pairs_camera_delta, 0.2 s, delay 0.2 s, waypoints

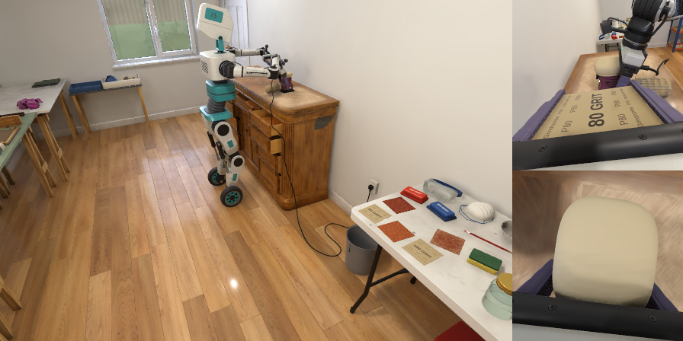R 252 -720 2514, 37 72 59, 38 47 -80, 98. L 194 -934 2588, 51 67 -54, -85 30 -43, 111. Base. Camera 1669, -4 -86 -52

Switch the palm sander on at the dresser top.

R: position x=+42 y=+9 z=+23 rotation rx=-0.1 ry=-1.0 rz=-0.2 grip=-10 | L: position x=+3 y=+1 z=+2 rotation rx=-0.1 ry=-0.1 rz=+0.2 grip=-11
